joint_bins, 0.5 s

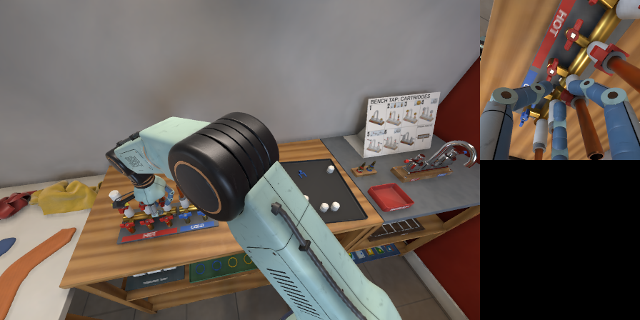R joints -43 40 79 -7 55 47, 439 403 990, 5 0 -100, 100 1 5, 25, tips 0 -19 146, 18 10 146, -18 10 147. Torso joints 306. Base. Head -11 45. Camera 50 195 1561, 69 -13 -71, -18 -98 0

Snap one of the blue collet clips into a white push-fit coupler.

119 109 150 127 125 138 44 128 128 128 128 128 128 128 128 128 128 128 128 128 128 128
